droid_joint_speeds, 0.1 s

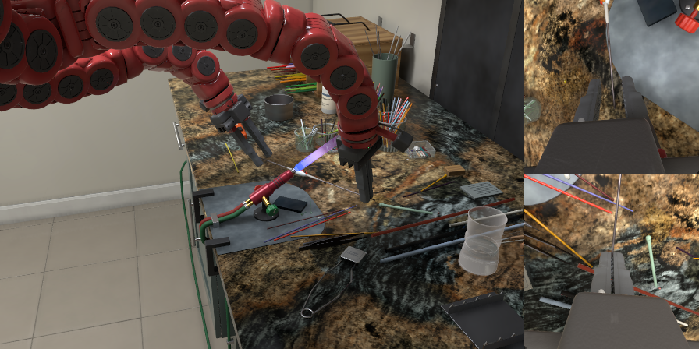R joints -9 34 32 -6 2 -19 -136, 624 -500 67, 27 -5 -96, 95 -17 27, 1. L joints -53 22 17 7 36 -24 -84, 673 -240 64, 23 -48 -85, -92 17 -34, 22. Torso joints 789. Camera -214 -796 597, 74 47 -48, 52 -85 -3

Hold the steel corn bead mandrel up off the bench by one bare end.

[0.00, 0.00, 0.00, 0.00, 0.00, 0.00, 0.00, 1.00, 0.00, 0.00, 0.00, 0.00, 0.00, 0.00, 0.00, 1.00, 0.000]
